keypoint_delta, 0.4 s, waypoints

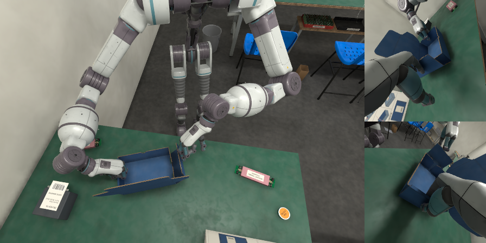R -307 878 215, 3 98 -19, 99 0 13, 0, tips 22 48 152, 24 73 154, 9 55 79. L 35 814 306, 12 93 -35, 87 7 49, 55, tips 22 -6 154, 21 -108 155, 9 -55 92. Base. Camera 930, -2 86 50, 100 2 0

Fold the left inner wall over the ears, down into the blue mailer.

R500504500499499501499500501t502509497i501492497m500500501 L487512504466507480463476478t500496499i500499499m500500501
